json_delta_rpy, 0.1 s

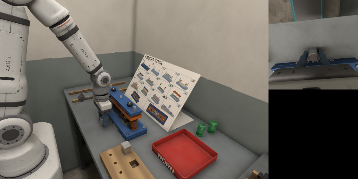R 385 45 26, 0 0 -100, -1 100 0, 37. Base. Camera 187 -529 490, 48 76 -44, 85 -52 4

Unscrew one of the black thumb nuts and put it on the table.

{"arm": {"position": {"x": 0.1, "y": 0.0, "z": 3.8}, "rotation": {"roll": -0.1, "pitch": 0.1, "yaw": -2.1}}}
